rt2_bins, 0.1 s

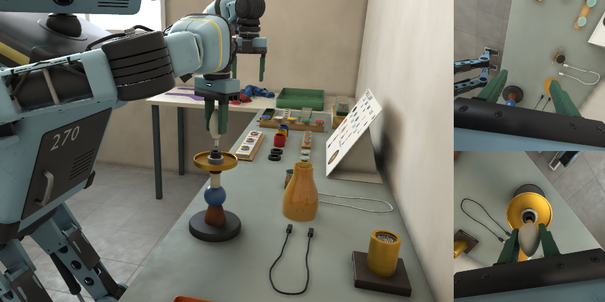R 416 108 281, 0 0 -100, -85 52 0, 33. L 426 431 361, 1 0 -100, 100 8 1, 74. Base. Camera 656 -736 529, -23 91 -33, 97 25 2

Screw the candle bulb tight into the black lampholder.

0 128 128 126 128 128 128 191 128 128 128 128 128 128 83 128 128 128
